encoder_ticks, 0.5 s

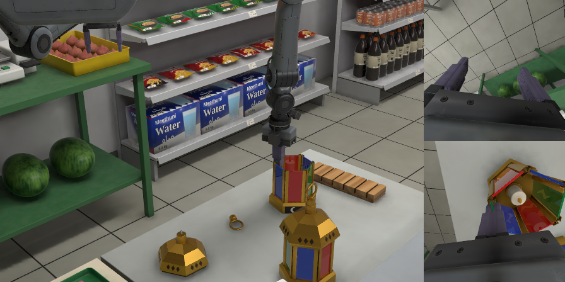R joints 43 68 -123 78 -12 -4 -42, 189 -544 135, 0 0 -100, -57 -82 0, 2. L joints 30 -11 -29 78 15 -109 16, 534 -2 427, 0 0 -100, 0 100 0, 94. Torso joints 758. Base. Camera -1435 -239 998, 90 -5 -43, -7 -100 -3
2541,2826,648,2939,1913,2001,1567,2,2385,1917,1721,2931,2219,803,2232,94,758,0,0,2048

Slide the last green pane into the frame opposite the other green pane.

2540,2824,649,2937,1913,2001,1568,22,2386,1917,1721,2931,2219,802,2232,94,758,0,0,2048
